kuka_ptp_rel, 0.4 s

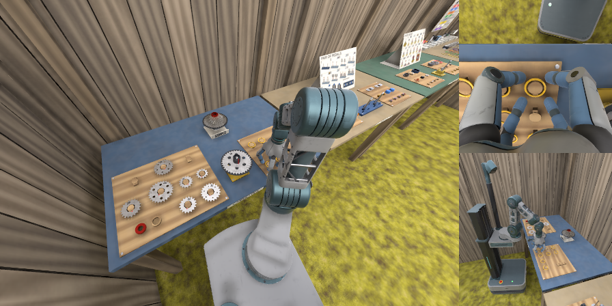R joints 39 -15 -2 140 0 42 -81, 414 -201 28, 0 0 -100, 54 84 0, 55, tips 0 -37 157, 37 0 158, 0 37 158, -36 0 158. Torso joints 551. Base. Camera 14 140 673, 62 -19 -76, -30 -95 0

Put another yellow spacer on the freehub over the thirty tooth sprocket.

PTP_REL {A1 -0.02, A2 0.05, A3 1.60, A4 0.42, A5 0.00, A6 -2.02, A7 -0.04}
GRIP(52.2)
SET_thumb({thumb_x 0.0, thumb_y 2.6, thumb_z -0.2})
SET_index({index_x -3.2, index_y 0.0, index_z 0.0})
SET_middle({middle_x 0.0, middle_y -3.5, middle_z 0.0})
SET_ring({ring_x 3.2, ring_y 0.0, ring_z 0.0})
